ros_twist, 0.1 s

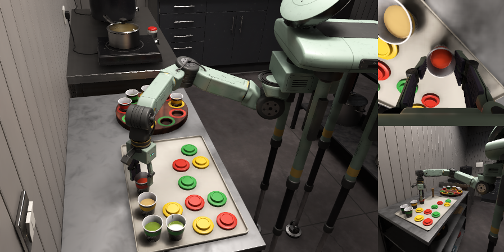R 715 295 869, 0 0 -100, 82 -57 0, 51. Base. Camera 626 1120 1657, -6 -82 -57, -100 4 5

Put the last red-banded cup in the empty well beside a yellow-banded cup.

twist: {linear: {x: -0.007, y: -0.028, z: 0.125}, angular: {x: 0.00, y: 0.00, z: 0.00}}
gripper: {position: 0.046}
cmd_vel: {linear: {x: 0.000, y: 0.000}, angular: {z: 0.00}}
